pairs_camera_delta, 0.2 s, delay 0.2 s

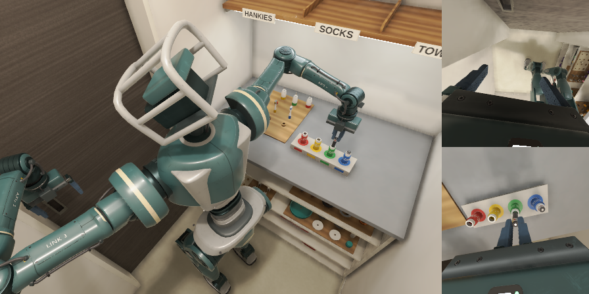R 487 -41 1021, 9 64 76, 76 44 -47, 12. L -531 184 813, 8 64 76, 72 -57 40, 110. Base. Camera 943, -9 -64 -76

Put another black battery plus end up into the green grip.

R: position x=+2 y=+6 z=+8 grip=-5 | L: position x=+0 y=+0 z=+0 | base forward=+0 left=+0 turn_left=+0.0
